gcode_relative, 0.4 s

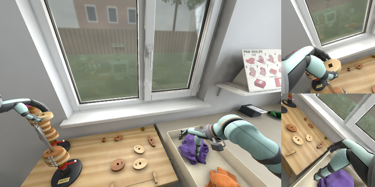R 462 -199 221, -10 18 -98, 87 50 0, 77, tips 12 -5 105, 18 84 105, 4 84 105. L 444 417 389, 20 -48 -86, -92 -39 0, 38, tips 12 -14 105, 18 -64 106, 3 -65 105. Base. Head 3 18. Camera 163 5 629, 90 5 -43, 5 -100 -1

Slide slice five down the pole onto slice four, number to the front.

T2 G91 G1 X-24.5 Y14.9 Z-4.7 A0.2 B0.0 C0.0 S22.8
